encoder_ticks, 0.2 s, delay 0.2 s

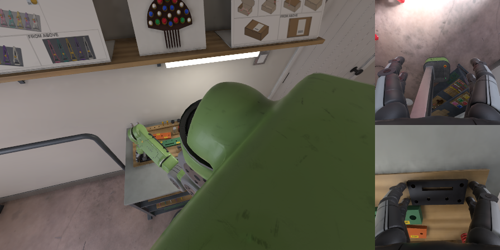R joints 12 4 16 78 139 120 83, 481 -282 846, 0 0 -100, 72 69 0, 126, tips 19 -71 147, 18 71 147, -18 71 147, -18 -71 147. L joints 95 -29 91 53 65 -154 145, 48 571 1059, 0 -1 -100, 100 -9 0, 126, tips 18 74 147, 18 -74 147, -18 -74 147, -18 74 147. Torso joints 822. Base. Head -60 52. Camera 69 -64 1662, 31 -54 -78, -87 -50 0
2185,2091,2226,2935,3631,3415,2995,126,19,-71,147,18,71,147,-18,71,147,-18,-71,147,3129,1717,3088,2646,2789,294,3698,126,18,74,147,18,-74,147,-18,-74,147,-18,74,147,822,0,0,2048,1364,2635

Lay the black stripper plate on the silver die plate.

2186,2090,2226,2936,3631,3415,2995,99,19,-62,147,18,65,147,-18,65,147,-18,-64,147,3129,1717,3088,2646,2789,294,3698,126,18,74,147,18,-74,147,-18,-74,147,-18,74,147,822,0,0,2048,1363,2635
